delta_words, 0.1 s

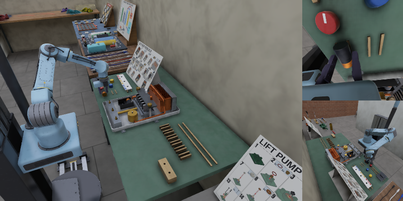R -356 742 1218, 0 100 0, 92 0 38, 40. Base. Camera 772, -2 57 82, 100 3 0

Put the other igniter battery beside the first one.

R left 1 down 4 near 2 tipaway 0 close 39 B500500500
